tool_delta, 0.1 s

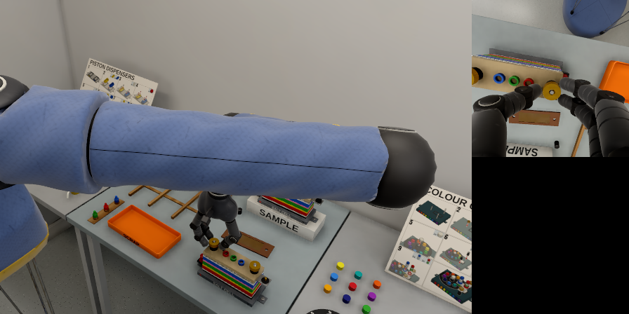R 0 820 778, -2 100 1, -90 -2 44, 27, tips 0 -26 176, 15 24 177, -15 24 178. Base. Camera 948, 4 56 83, 100 -7 0

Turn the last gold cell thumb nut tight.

R499500500500501451501t500500500i500500500m500500500 B500500500
